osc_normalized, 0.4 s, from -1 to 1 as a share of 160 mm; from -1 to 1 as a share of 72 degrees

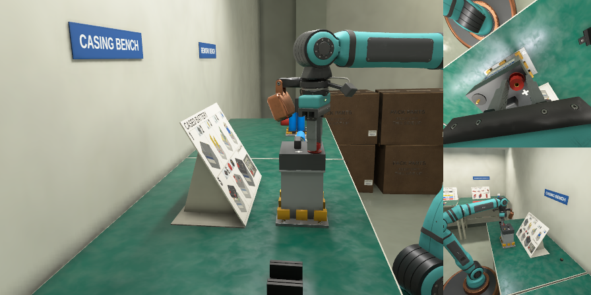R 369 149 198, 0 0 -100, 25 97 0, 36. Camera 350 1092 403, 25 -94 -22, -97 -25 -4

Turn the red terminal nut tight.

[0.001, 0.004, 0.001, 0.006, -0.001, 0.670, 0.35]
